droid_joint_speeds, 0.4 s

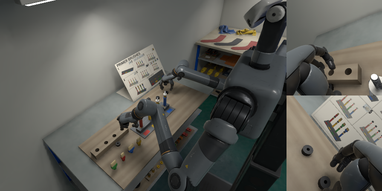R joints 6 24 -12 107 22 -69 5, 567 -251 58, 1 0 -100, 97 25 0, 46, tips 17 16 123, 26 78 125, 6 78 125, -13 40 67. L joints 8 37 -30 119 0 -82 69, 542 227 110, 10 -5 -99, -90 -44 -7, 27, tips 17 -16 108, 27 -76 109, 6 -44 75, -13 -40 67. Torso joints 750. Camera 38 711 875, 48 -61 -63, -81 -58 -6

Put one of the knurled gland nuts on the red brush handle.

[0.00, 0.00, 0.00, 0.00, 0.00, 0.00, 0.00, 0.52, 0.000, 0.000, 0.000, 0.000, 0.000, 0.000, 0.000, 0.000, 0.000, 0.000, 0.000, 0.000, 0.02, -0.24, 0.04, -0.23, -0.29, -0.24, 0.47, 0.71, 0.000, 0.000, 0.000, 0.000, 0.000, 0.000, 0.000, 0.000, 0.000, 0.000, 0.000, 0.000, 0.000]
